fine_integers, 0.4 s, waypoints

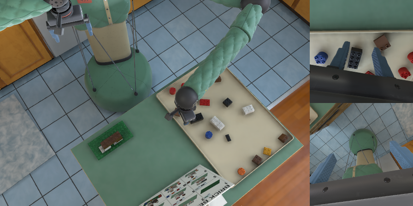R 490 -81 451, 1 0 -100, 0 -100 0, 110. L 756 277 77, 0 0 -100, -99 -16 0, 47. Camera 1204 79 1335, -40 7 -91, 22 97 -3
48961,-8121,45097,31413,-7,80,11000,75551,27703,7697,-23889,20398,-83,4653

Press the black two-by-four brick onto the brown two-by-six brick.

48952,-8054,44966,31401,-10,77,11000,75223,34092,5694,-23633,20655,22,4653
